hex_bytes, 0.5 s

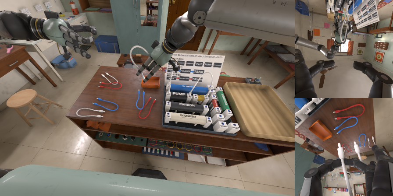R 18 330 468, -42 85 32, -55 5 -83, 0, tips 0 -12 130, 23 78 145, 0 5 131, -23 77 145. L -188 161 423, 98 17 13, -13 1 99, 42, tips 0 31 129, 23 -102 129, 0 -29 131, -23 -102 129. Base. Head 6 50. Camera 1476, 0 77 63, 100 0 0

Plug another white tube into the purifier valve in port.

AA45DE6207BC76D813FFF8008008008008008008008008008008008007FC7FC809800800800A98800800800800800800800800800800800800800800800800800
